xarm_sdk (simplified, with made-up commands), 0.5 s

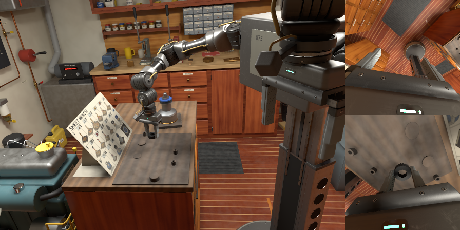R 473 -425 100, 1 0 -100, 63 -78 1, 42. L 466 428 543, 0 0 -100, 0 -100 0, 110. Base. Camera 772 694 771, -31 -84 -44, -92 39 -9
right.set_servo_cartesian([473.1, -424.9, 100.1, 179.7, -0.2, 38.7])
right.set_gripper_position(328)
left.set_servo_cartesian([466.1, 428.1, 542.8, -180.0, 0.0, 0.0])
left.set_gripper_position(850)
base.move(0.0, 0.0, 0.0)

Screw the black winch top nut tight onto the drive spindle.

right.set_servo_cartesian([410.8, -511.2, 159.5, 180.0, 0.1, 38.7])
right.set_gripper_position(284)
left.set_servo_cartesian([466.4, 428.4, 542.8, -180.0, 0.0, 0.0])
